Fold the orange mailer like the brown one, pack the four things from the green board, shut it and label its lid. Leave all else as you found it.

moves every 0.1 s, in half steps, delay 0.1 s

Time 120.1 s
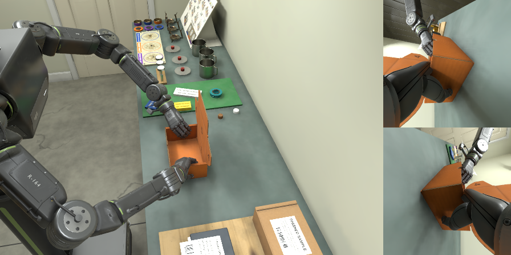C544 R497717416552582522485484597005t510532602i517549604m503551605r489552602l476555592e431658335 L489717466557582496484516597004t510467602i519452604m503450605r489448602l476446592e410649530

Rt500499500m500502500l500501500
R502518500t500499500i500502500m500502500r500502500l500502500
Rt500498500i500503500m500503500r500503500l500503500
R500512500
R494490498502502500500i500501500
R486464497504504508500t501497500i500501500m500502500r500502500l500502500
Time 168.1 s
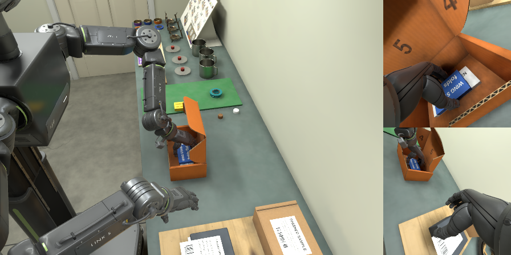C544 R489678356500600500573500568062t512502605i518576605m503576605r489577602l477578591e414626294 L491717440500600500401500486051t512494605i517431606m503430605r489431602l477433592e457632500

Lt500492500i500504500r501501500
Lt500497500i500501500m500501500r500501500
Lt500501500i500499500m500499500r500499500l500499500
Lt500501500i500499500m500498500r500499500l500498500
Lt500502500i500498500m500497500r500498500l500497500
Lt500502500i500497500m500497500r500497500l500497500
Lt500505500i500493500m500494500r500493500l500494500
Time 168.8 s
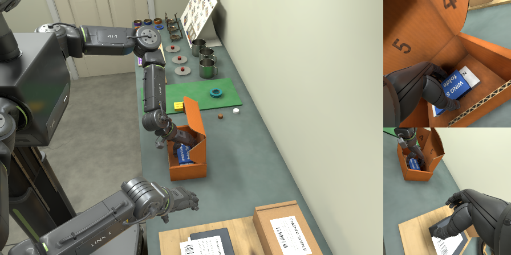C544 R489678356500600500573500568062t512502605i518576605m503576605r489577602l477578591e414626294 L491717440500600500401500486054t512496605i517429606m503429605r489430602l477431592e457632500

Lt500504500r500493500l500493499
L498498502t500501500
Ll500496499
hold
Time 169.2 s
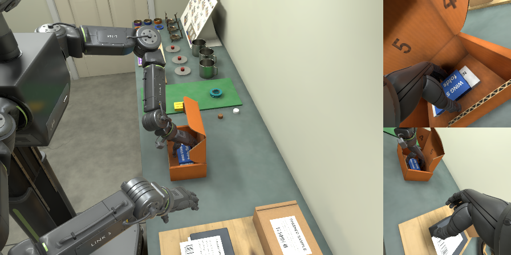C544 R489678356500600500573500568062t512502605i518576605m503576605r489577602l477578591e414626294 L491717440500600500401500486065t512500605i518423606m503423605r489423602l477425592e457632500

hold
L498496502
hold
hold
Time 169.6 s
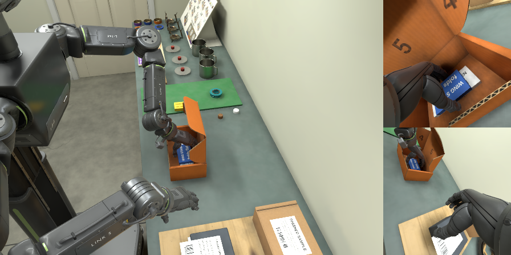C544 R489678356500600500573500568062t512502605i518576605m503576605r489577602l477578591e414626294 L491717440500600500401500486064t512499605i518422606m503423605r489422602l477421590e457632500

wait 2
L498496500
L498492500
L496468501
L494440501
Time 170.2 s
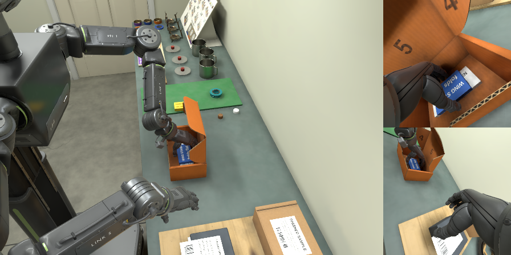C544 R489678356500600500573500568062t512502605i518576605m503576605r489577602l477578591e414626294 L491716440500600500401500486064t512499605i518422606m503423605r489422602l477421590e457632500

L492408501
L485390505
L464394527500506500500e482434550
L440410553500514500500
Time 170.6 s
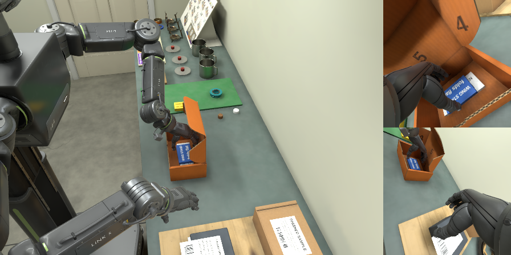C544 R489678356500600500573500568062t512502605i518576605m503576605r489577602l477578591e414626294 L490705440500600500401500486064t512499605i518422606m503423605r489422602l477421590e456626503

L423436584500524502500
L415456608500532502500
L426474626500540502500
L440488636500546502500e335498648
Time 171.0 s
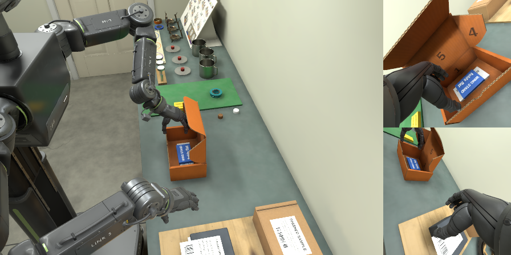C544 R489678356500600500573500568062t512502605i518576605m503576605r489577602l477578591e414626294 L481693450500600500400500496064t512499605i518422606m503423605r489422602l477421590e448617518

L455496640500550500500e314512634
L465500636500552500500e306520611
L479504623500552500500e334516575
L492506605500552500500e372510546
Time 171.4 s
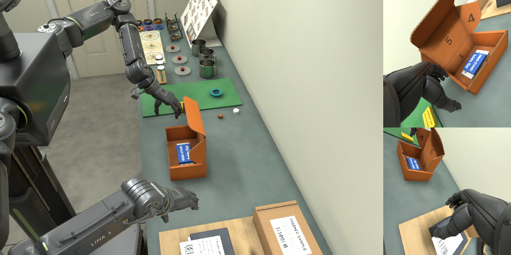C544 R489678356500600500573500568062t512502605i518576605m503576605r489577602l477578591e414626294 L473692471500600500402500522064t512499605i518422606m503423605r489422602l477421590e422618539

L505508588500552500500
L515510575500554498500
L521510565500554498500
L522512559500554498500
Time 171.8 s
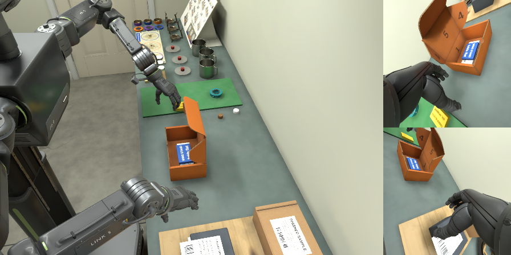C544 R489678356500600500573500568062t512502605i518576605m503576605r489577602l477578591e414626294 L473693486499600500412499548064t512499605i518422606m503423605r489422602l477421590e404619546

L524510555500552498500
L525512552500554498500m500499500
L525512550500554498500
L527512548500554498500
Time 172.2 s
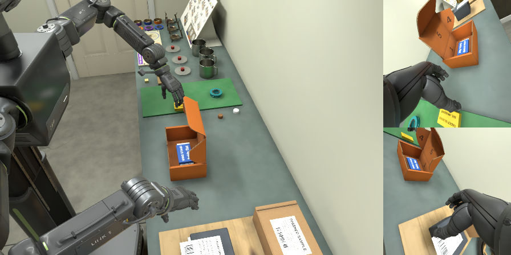C544 R489678356500600500573500568062t512502605i518576605m503576605r489577602l477578591e414626294 L476695495499600500429499571064t512499605i518422606m503423605r489422602l477421590e404618546

L525512549500554498500
L525512549500554498500
L524510547498554498500
L524510547498554498500
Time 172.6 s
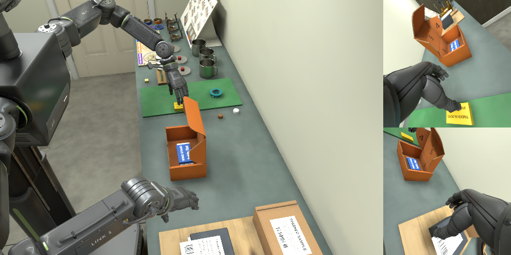C544 R489678356500600500573500568062t512502605i518576605m503576605r489577602l477578591e414626294 L481698503499600501452499588064t512499605i518422606m503422605r489422602l477421590e410619544

L527512548498554498500
L524512547500552498500
L518508533500538498500
hold
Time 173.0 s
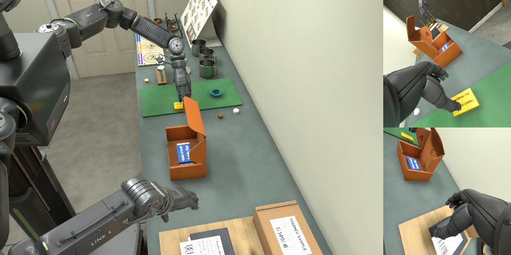C544 R489678356500600500573500568062t512502605i518576605m503576605r489577602l477578591e414626294 L485700511500600500479500598064t512499605i518422606m503422605r489422602l477421590e418622541

hold
hold
hold
hold
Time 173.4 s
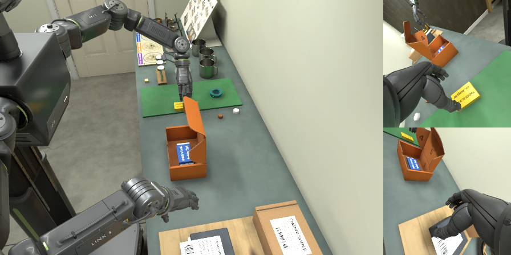C544 R489678356500600500573500568062t512502605i518576605m503576605r489577602l477578591e414626294 L486700513500600499489501599064t512499605i518422606m503422605r489422602l477421590e421623540

hold
hold
L496534503t500501500i500499500m500499500r500498500l500499499
L494566503
L494580503
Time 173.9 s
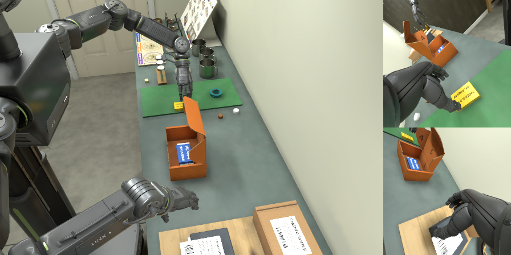C544 R489678356500600500573500568062t512502605i518576605m503576605r489577602l477578591e414626294 L486701513501600500489501599064t512499605i518422606m503422605r489422602l477421590e421623539

L496574503l500499500
L498562500502500500500
L498554498
L498538498
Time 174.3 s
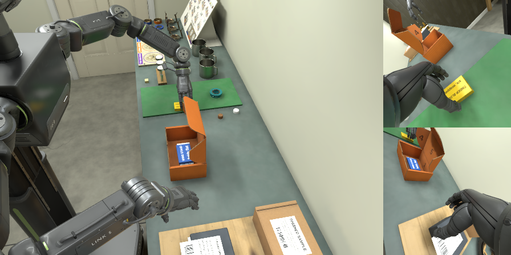C544 R489678356500600500573500568062t512502605i518576605m503576605r489577602l477578591e414626294 L486713513500600499488501599066t512500605i518422606m503421605r489421602l477420590e424629537

hold
L498508500
Lt500498500i500502500m500503500r500503500l500501500
Lt500493500i500507500m500508500r500509500l500506502
